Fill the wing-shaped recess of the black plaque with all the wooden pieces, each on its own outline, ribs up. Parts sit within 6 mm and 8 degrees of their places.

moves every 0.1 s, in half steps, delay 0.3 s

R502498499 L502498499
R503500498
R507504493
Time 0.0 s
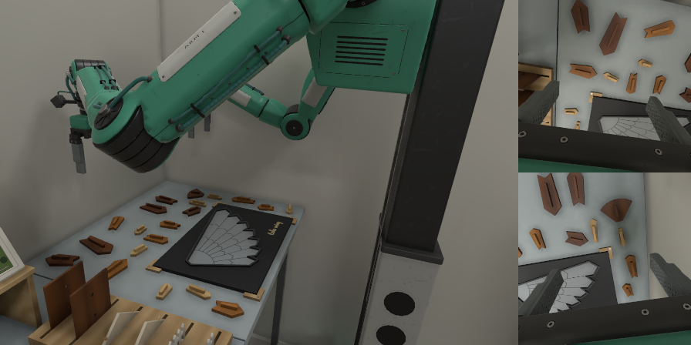C520 R448573544500600500532500595110e533553527 L401573450500600500531500595110e453531373

R516514487500498500500
R525524479
R535534470502496499500
R545542459
R554550451500496500500
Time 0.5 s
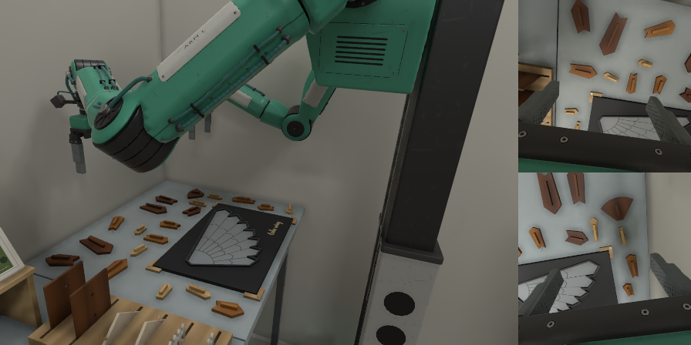C520 R450576541500600500531500595110e537555526 L401573450500600500531500595110e453531373

R562554445497494499500e566524459
R572554439497494499500e575522454
R581554430499494498500e584518452
R588552426497494499500e593512451
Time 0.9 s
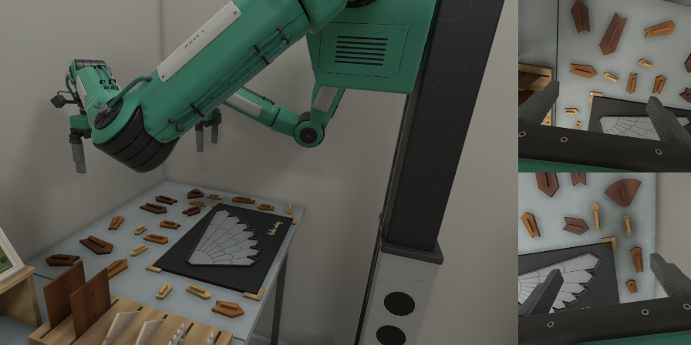C520 R459585533501600500528499596110e550559519 L401573450500600500531500595110e453531373

R594546422496494501500e599506450
R596538420496494501500e602500448
R598530419494494502500e602492448
R599522421494496502500e602486448
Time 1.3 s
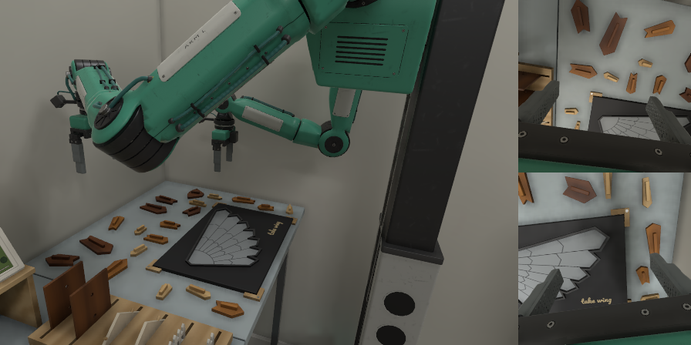C520 R479598516501600498523502597110e570562509 L401573450500600500531500595110e453531374

R599512421494496502500e600478449
R595504426491498501500e594472450
R588498433491500501500e588466452
R581492437494500502500e581462456
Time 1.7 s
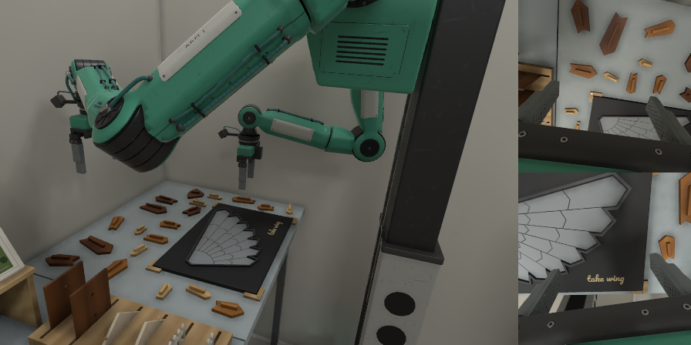C520 R498603502500600495520505598110e593559497 L401573450500600500531500595110e453531374

R573486443494500502500e573462462
R565484453494500502500e564464466
R557482460494500502500e554466469
R547482467496502501500e544468476
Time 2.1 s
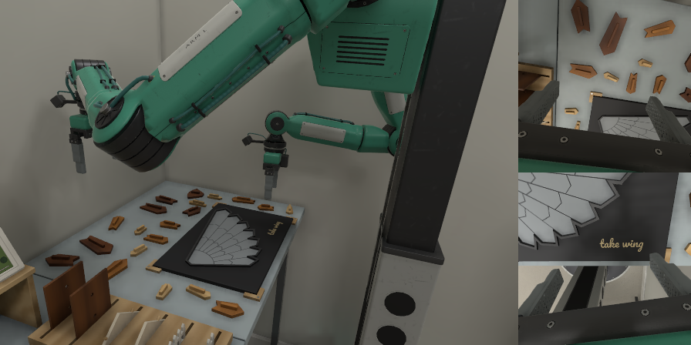C520 R516603487499599490519510598110e612551488 L401573450500600500531500595110e452531374

R536486474496502501500e533474481
R524490482e522482486
R517494489
R508496495
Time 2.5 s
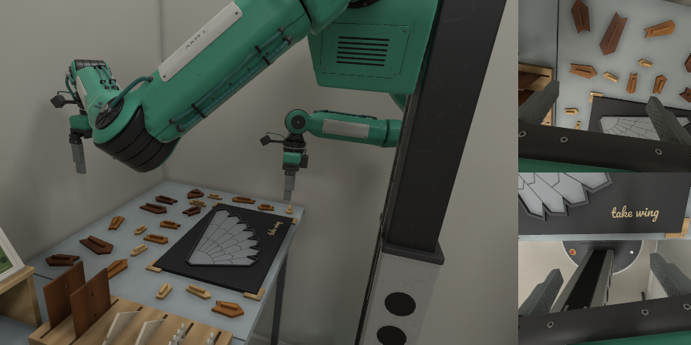C520 R527599479498599486520514597110e623544483 L401573450500600500531500595110e452531374

hold
hold
hold
hold
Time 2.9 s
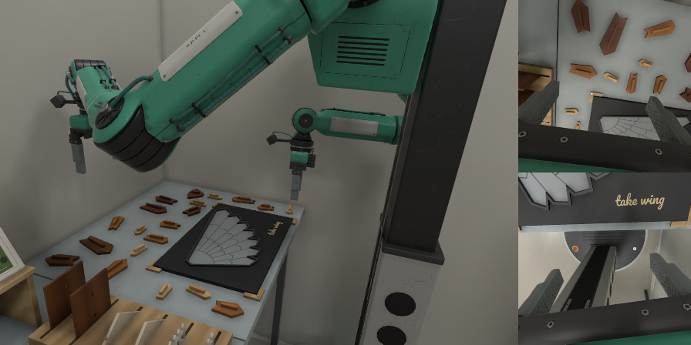C520 R530598477498599485520515597110e624542482 L401573450500600500531500595110e452531374

R503498501
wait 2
R504500499 L512492485500498500500
L522484469500496500500
L535472444500492500500
L543462419503490501500
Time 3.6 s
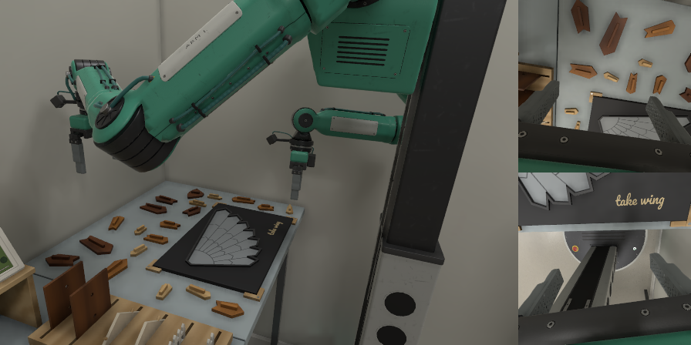C520 R530598478498599485520515597110e625542482 L402572447500600500530500595110e453531373

R502498499 L547456393503490501500e524496391
L547452378502490499500e508460363
L545450372e509440353
L547448371e525444362
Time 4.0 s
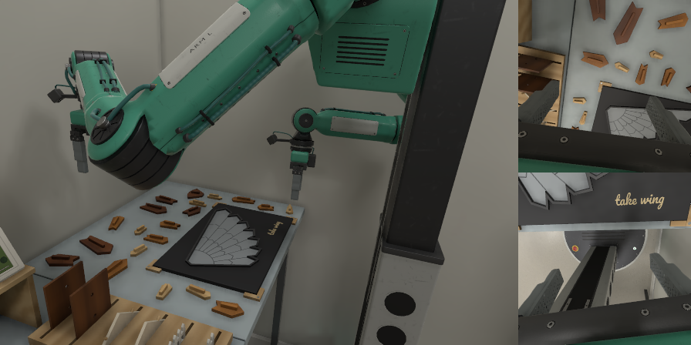C520 R530598477498599485520515597110e625542482 L410566432499600501524499597110e458532355

L551446373499502498500e541448373
L554444374499508498500
L554442378500516500500
L557438382500522500500
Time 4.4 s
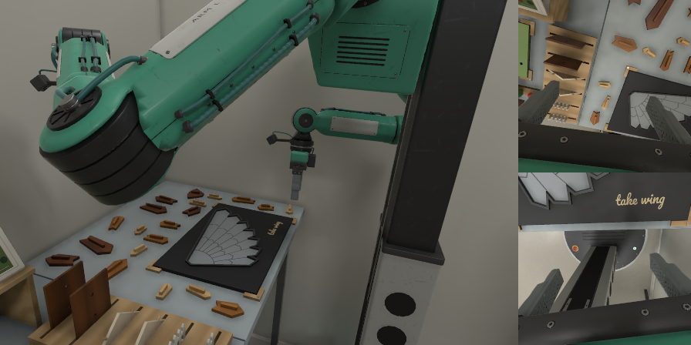C520 R530598477498599485520515597110e625542482 L420555405499600501523499597110e463521325

L559430385497532499500
L563424392497540499500
L561426410500546500500
L554430426500548500500
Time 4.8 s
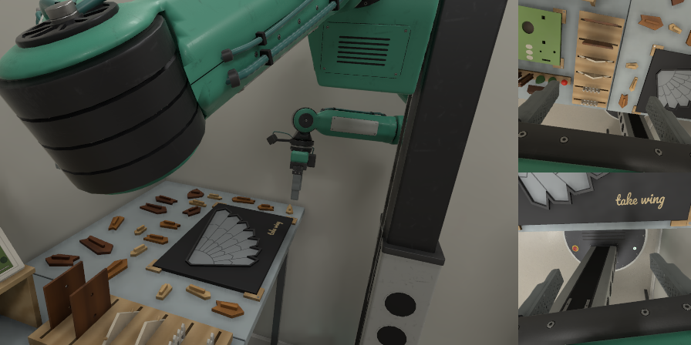C520 R530598477498599485520515597110e625542482 L432542380499600501538500592110e476501300

L540446452500538500500
L526464474499524498500
L512482490499514498500
L506490494500510500500
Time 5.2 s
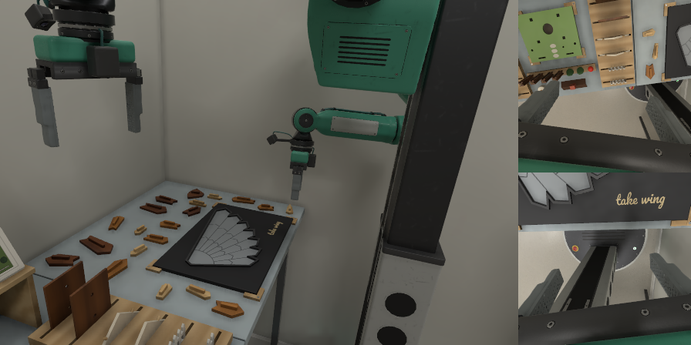C520 R530598477498599485520515597110e624542482 L444529364499600500566500576110e490466285

L505494497
hold
hold
hold
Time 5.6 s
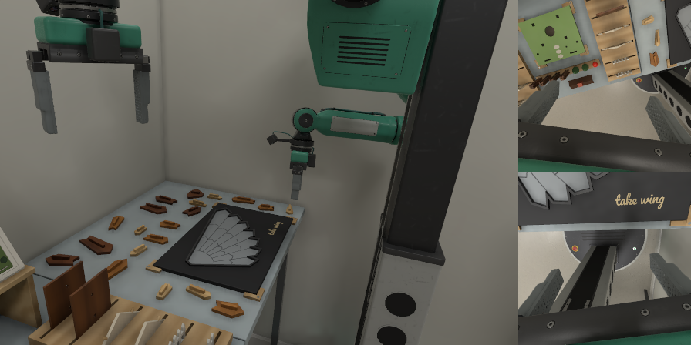C520 R530598477498599485520515597110e624542482 L445527362500600500571500570110e492458284

hold
hold
L502498503
hold
L504496502
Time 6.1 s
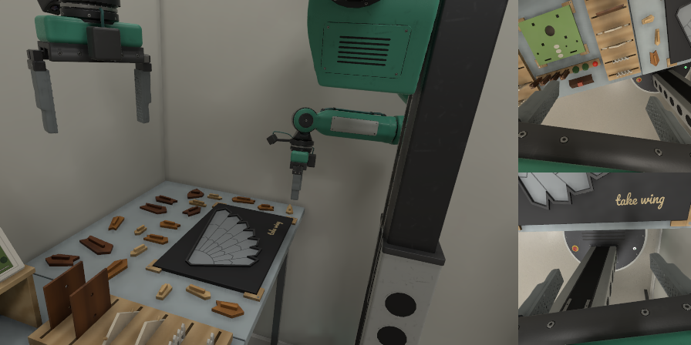C520 R530598477498599485520515597110e624542482 L446527362500600500571500570110e492458284

L504496502
hold
hold
B500500498
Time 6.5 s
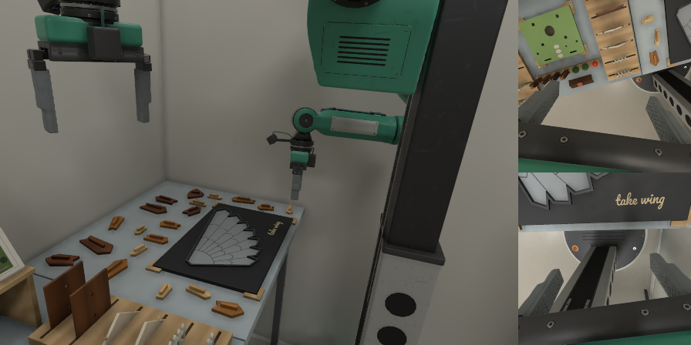C520 R530598477498599485520515597110e624542482 L446526363500600500571500570110e492458284

B501499491
B501498481
B502497470
B503497459
B504496450
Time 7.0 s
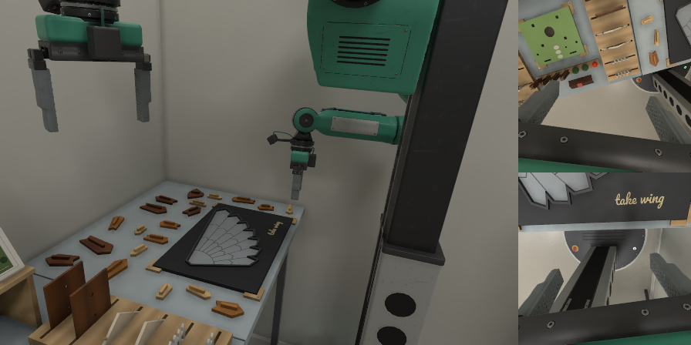C520 R531598478498599485522515597110e626542481 L445526365500600500572500569110e488458286

B504495442
B504494435
B505494430
B505493425
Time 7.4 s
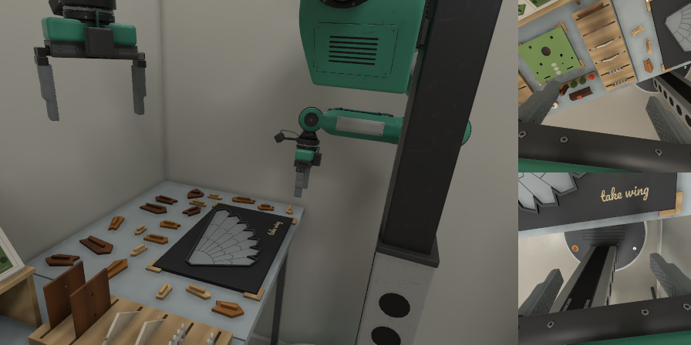C520 R537598485495599486536515592110e631542473 L435526386500600500582500557110e467458300

B505493420
B505493419
B506493419
B506492421
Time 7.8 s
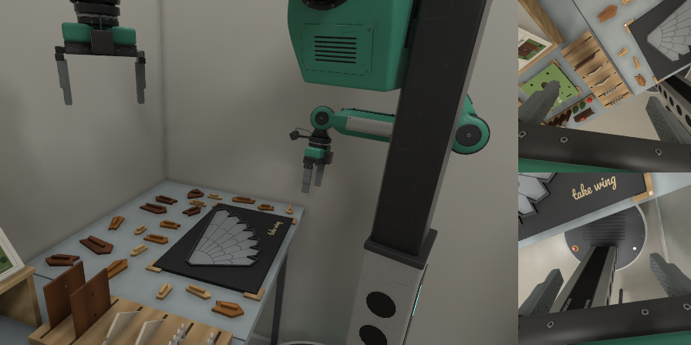C520 R547598491493599487553515584110e638542460 L428526414500600500591500541110e440458328

B505493424
B504494429
B504494435
B504494441
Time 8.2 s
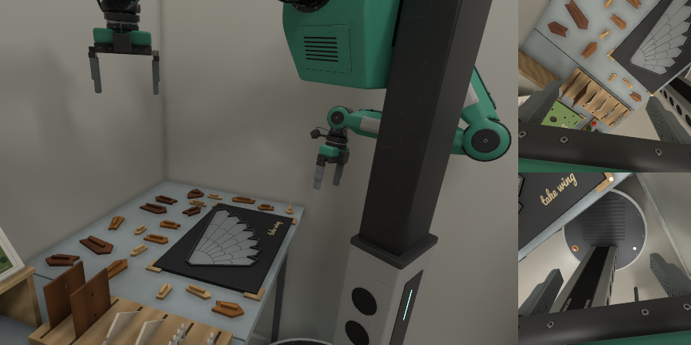C520 R562598498490599489573515567110e641542445 L426526455500600500599500515110e418458363

B504496449
B503497459
B502497469
L501498497500500500500 B501498479
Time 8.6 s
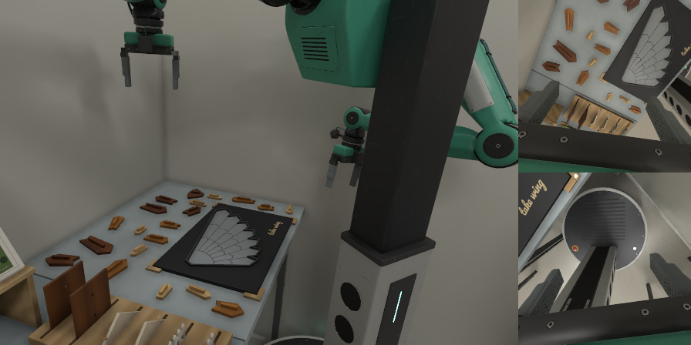C520 R573598499488599491584515553110e642542434 L432526481500600500600500497110e407458392

B501499491
hold
L503498498
hold
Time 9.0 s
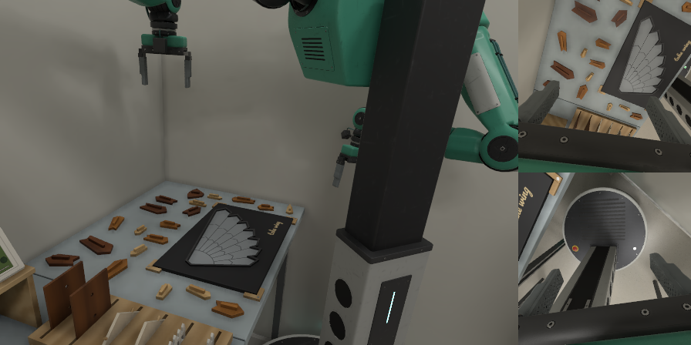C520 R577598499487599492587515547110e641542430 L435526490500600500600500491110e404458404

hold
L509506492500508500496
L514518481501518502500
L524536463501532502500
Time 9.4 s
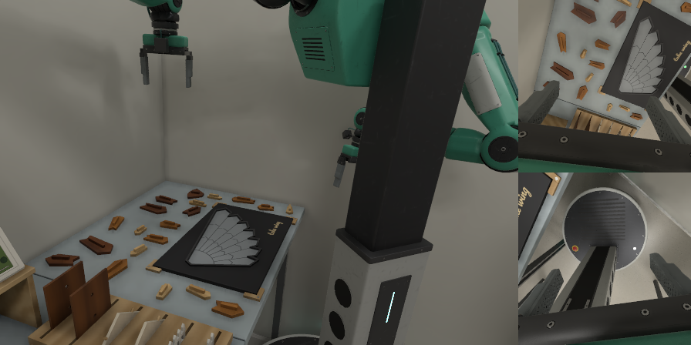C520 R577598499487599492587515547110e641542430 L435526490500600500600500491110e404458404

L533552448501546502500
L540570433501556502500
L538570434498554501500
L526542459498534501496
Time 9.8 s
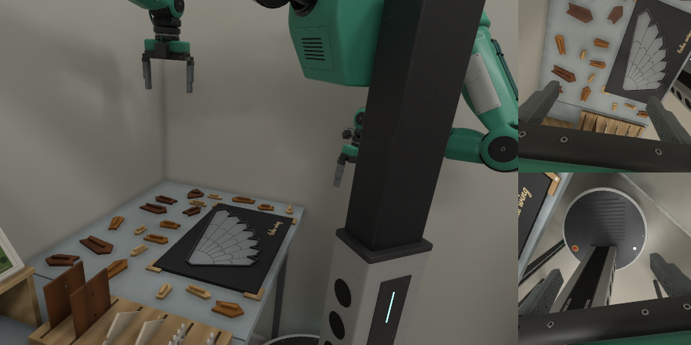C520 R577598499487599492587515547110e641542430 L439534483500600500595500468110e406449402

L508510487500510500500
L502498499500500500496
hold
L503498501500500500496
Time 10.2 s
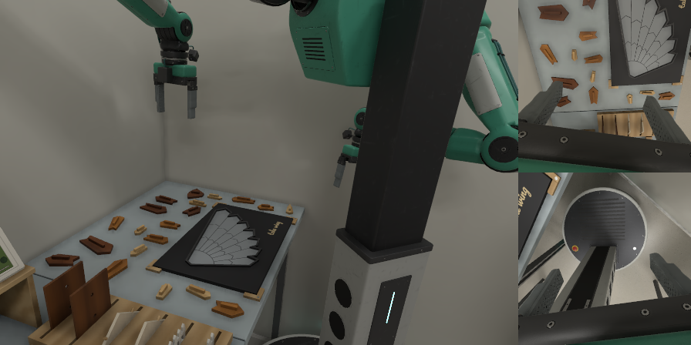C520 R577598499487599492587515547110e641542430 L444544474500600500584500445102e407445402

hold
L503498498500500500496
hold
L503498501500500500496
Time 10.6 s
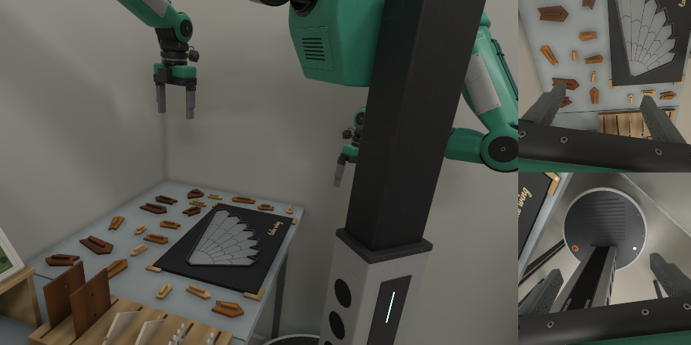C520 R577598499487599492587515547110e641542430 L444544474500600500584500445094e407445402

hold
L503498501500498500496
hold
L503498498500500500496
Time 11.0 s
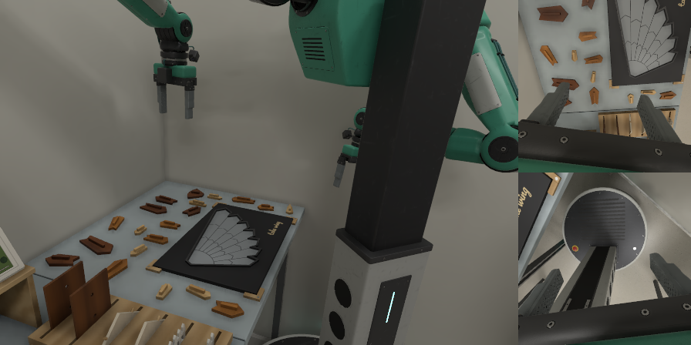C520 R577598499487599492587515547110e641542430 L444543474500600500584500445086e407445402

hold
L503500501500500500496
L503500501
L502498499500500500496
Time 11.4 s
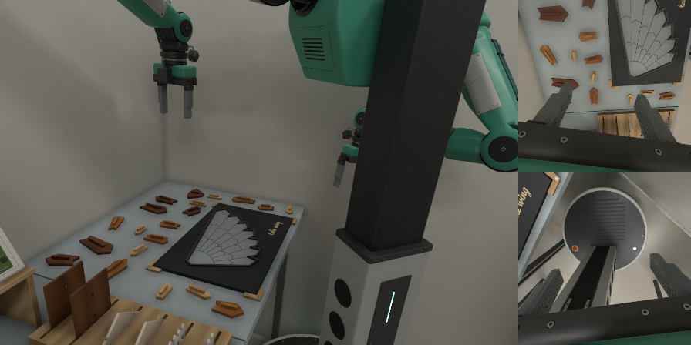C520 R577598499487599492587515547110e641542430 L444543474500600500584500446078e407444402

hold
L504498499500500500496
hold
L503498501500500500496
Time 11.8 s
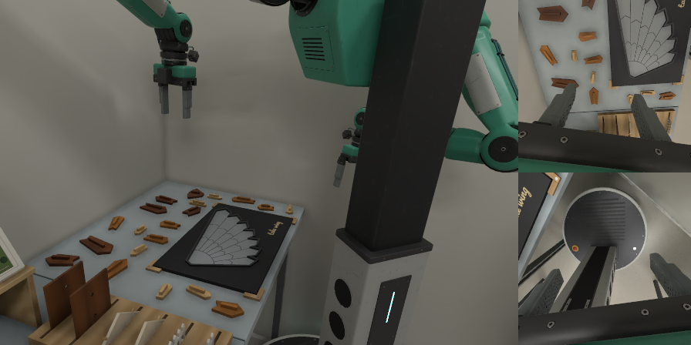C520 R577598499487599492587515547110e641542430 L444544474500600500584500446070e407444402

hold
L502498499500500500496
hold
L504498499501500502496
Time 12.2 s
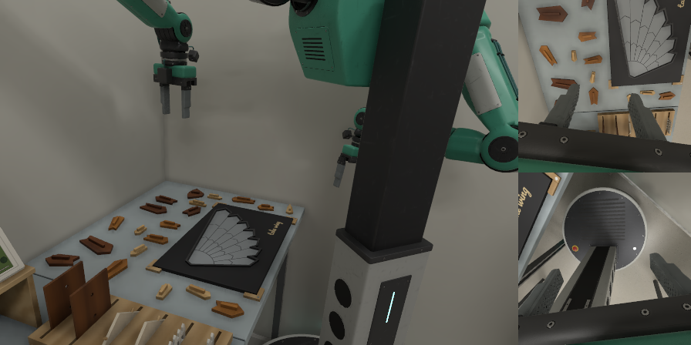C520 R577598499487599492587515547110e641542430 L444544474501600500584499446062e407445402

L504498499
L504498499500500500496
L502498499
L502498499500500500496
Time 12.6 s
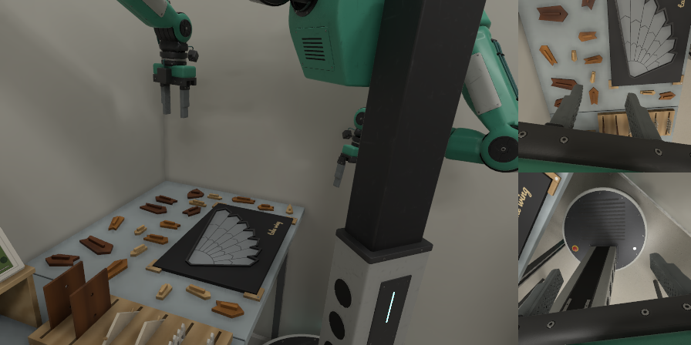C520 R577598499487599492587515547110e641542430 L444544474500600500584500446054e407445402

hold
L503498501500500500496
L504506499498502501500
L503520498498506501496
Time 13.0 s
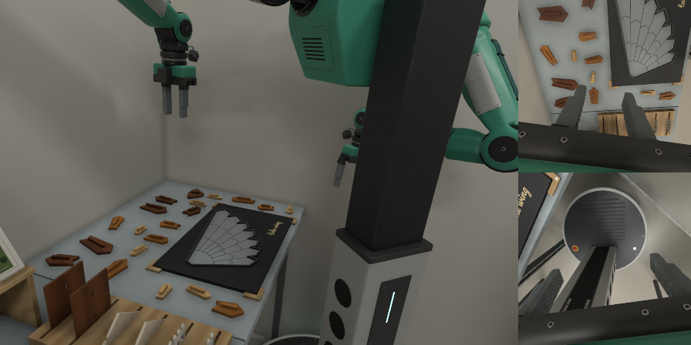C520 R577598499487599492587515547110e641542430 L444544474500600500584500446046e407444402

L506540494500512500500
L508558490500518500496
L514574477498522501500
L524586463501526502496
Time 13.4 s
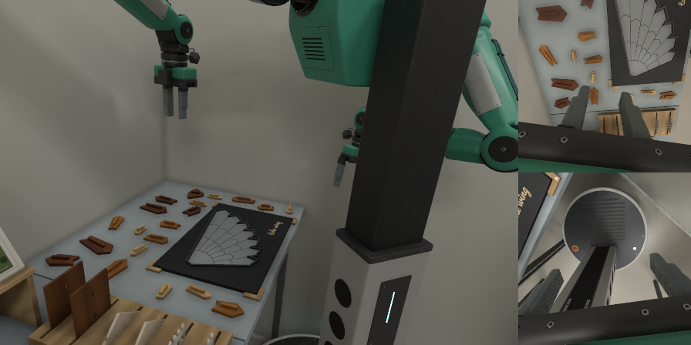C520 R577598499487599492587515547110e641542430 L444547474500600500582500443038e406449403

L535590448501530502500
L539582436498532501496
L544574428498532501500
L546566424500530500496
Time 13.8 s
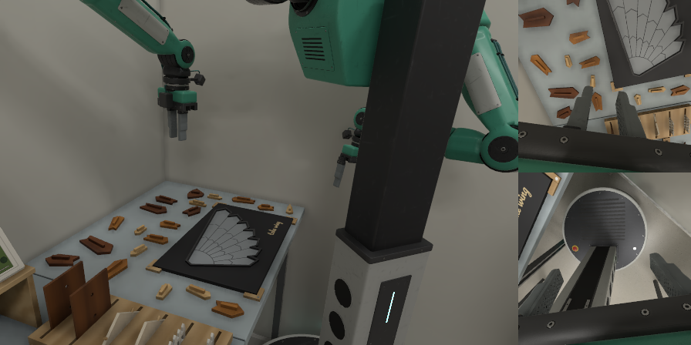C520 R577598499487599492587515547110e641542430 L449566467500600500569500428030e404460404

L548560421500532500500
L552554418500532500497
L553552417500530500500
L552550416498530501500
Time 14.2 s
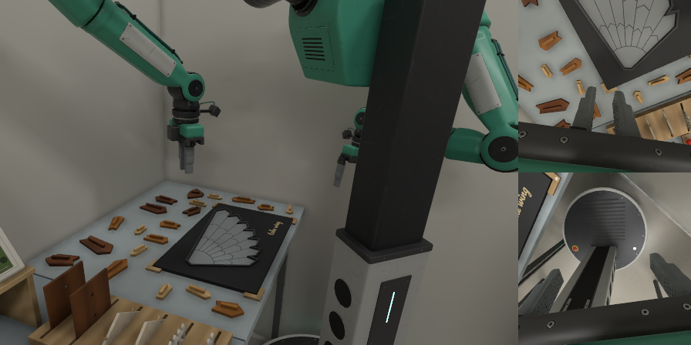C520 R577598499487599492587515547110e641542430 L458581451500600500550500414022e405469402

L553548413498532501500
L553546413500532500500
L553548413500532500500
L552548416500530500500
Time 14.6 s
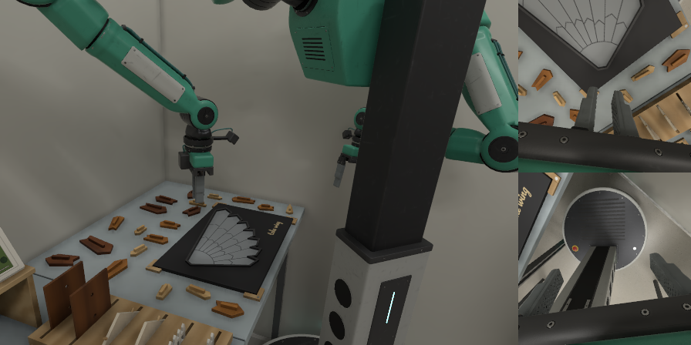C520 R577598499487599492587515547110e641542430 L467591436500600500532500405019e408478399

L554550414500530500500
L552554416498532501500
L549558422498532501500
L546566427500530500500
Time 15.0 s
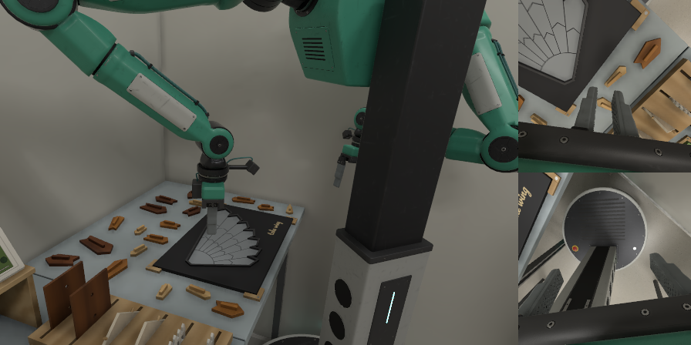C520 R577598499487599492587515547110e641542430 L478601418500600500510500400019e413489392

L537570440500528500500
L528568458499526498500
L516560477499520498500
L506544491498514501500
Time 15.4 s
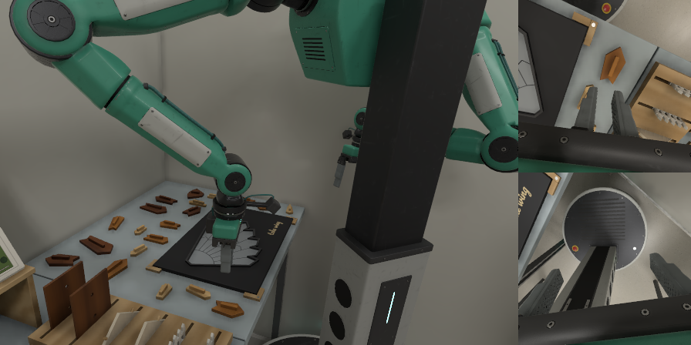C520 R577598499487599492587515547110e641542430 L489617400500600500485500401019e422501386

L503528498498508501500
hold
L501500502
hold
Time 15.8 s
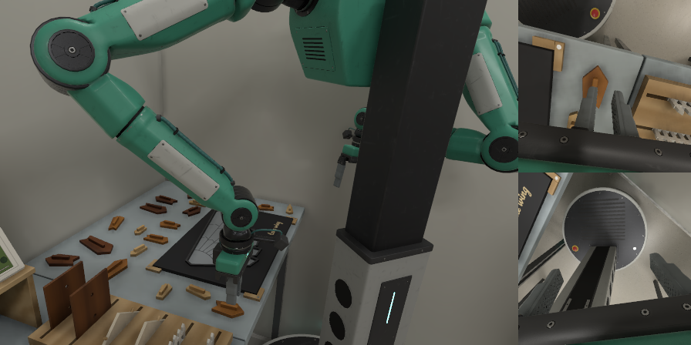C520 R577598499487599492587515547110e641542430 L491627397500600500474500404019e427508385

hold
hold
hold
L499498503
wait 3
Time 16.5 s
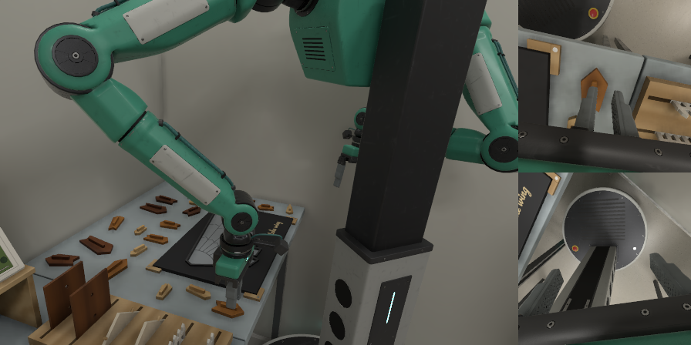C520 R577598499487599492587515547110e641542430 L491628397500600500473500404019e426508385

L500504507
L500508514500498500500
L499518520
L498524518500498500500
L498526511
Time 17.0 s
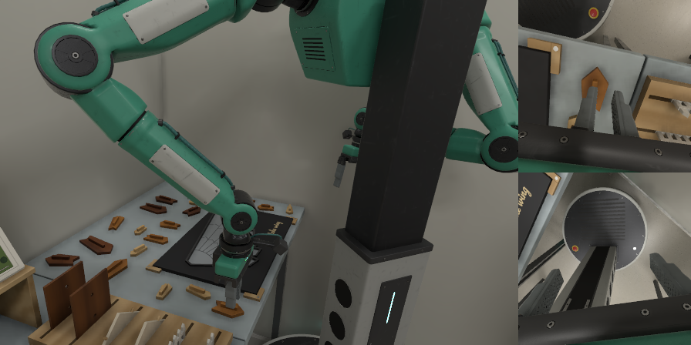C520 R577598499487599492587515547110e641542430 L491629399500600500474500403019e427509386

L502522503
L503516501
L503508501
hold
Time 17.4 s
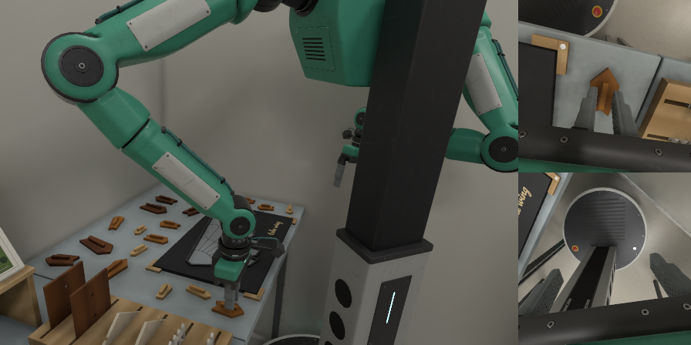C520 R577598499487599492587515547110e641542430 L490634401500600500475500403019e428513386

hold
L501498502500500500481
hold
hold
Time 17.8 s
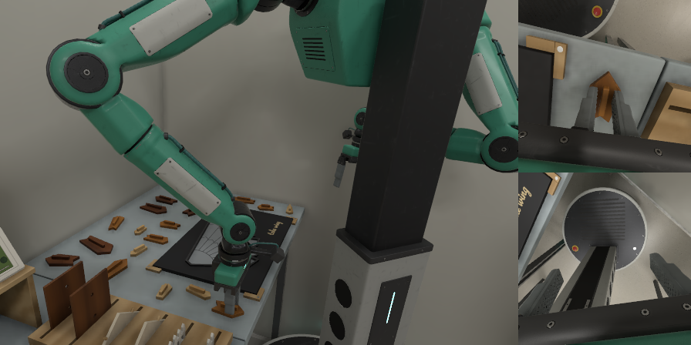C520 R577598499487599492587515547110e641542430 L490635401500600500475500403019e429513387

hold
hold
hold
L502482499500500500506
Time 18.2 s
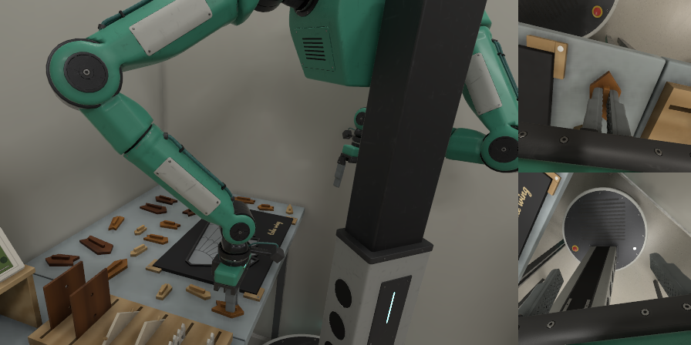C520 R577598499487599492587515547110e641542430 L490635401500600500475500403007e429513387

L501466502e484482505
L502454511498496501500
L505452526500492500500
L507466548500486500500
L509484568501480502500
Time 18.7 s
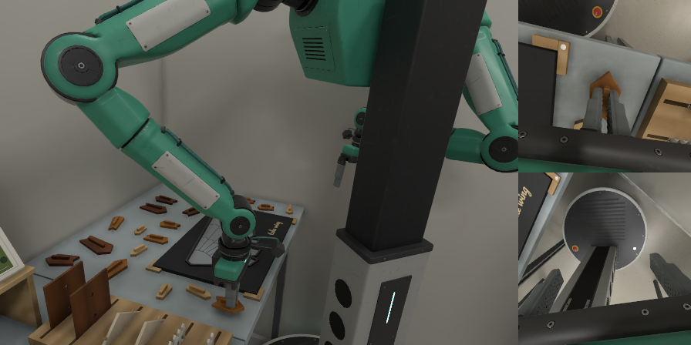C520 R577598499487599492587515547110e641542430 L490629402500600500476500403007e426510387

L513494589501474502500
L515498600500472500500
L515500610500470500500
L514500606500472500500
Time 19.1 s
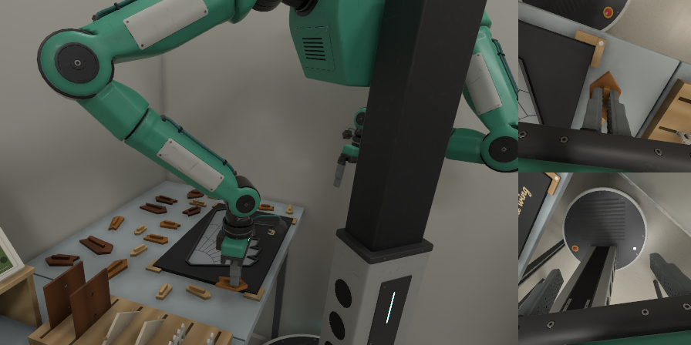C520 R577598499487599492587515547110e641542430 L492625415500600500489500401007e426511389

L514498594500474500500
L513498578500478500500
L509504554500486500500
L506510534500492500500
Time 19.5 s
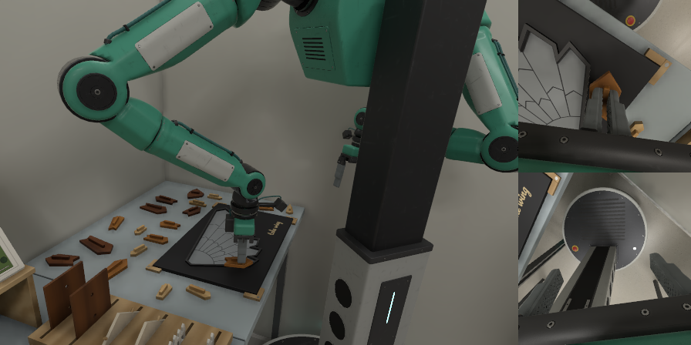C520 R577598499487599492587515547110e641542430 L494625437500600500510500401007e429521395

L504506517
hold
hold
hold
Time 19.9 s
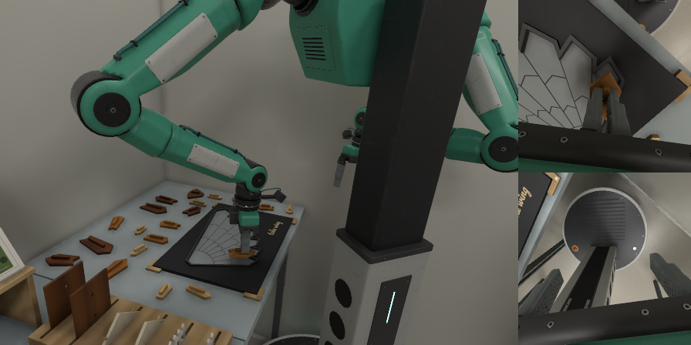C520 R577598499487599492587515547110e641542430 L495626445500600499517499402007e431525398

hold
hold
L502500499
hold
L502500499
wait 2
L500506500
L497512499500498500500
L499514498
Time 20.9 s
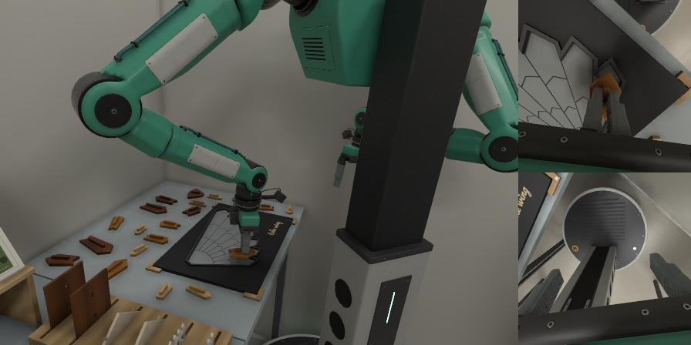C520 R577598499487599492587515547110e641542430 L495626445500600500517500402007e431525398

L502514499
L503516501
L503514501
L506508498
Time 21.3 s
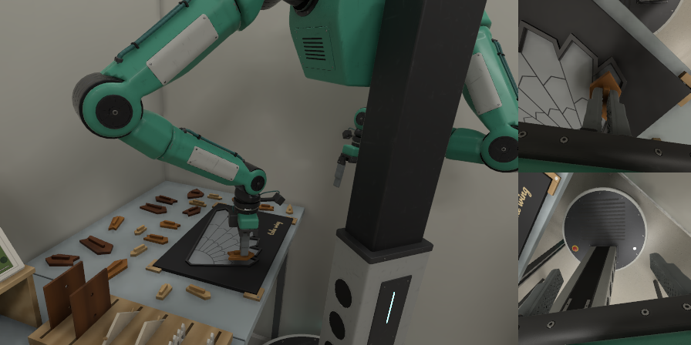C520 R577598499487599492587515547110e641542430 L495629444500600500518500402007e432526398

L509504499
L509504499
L504504499
hold
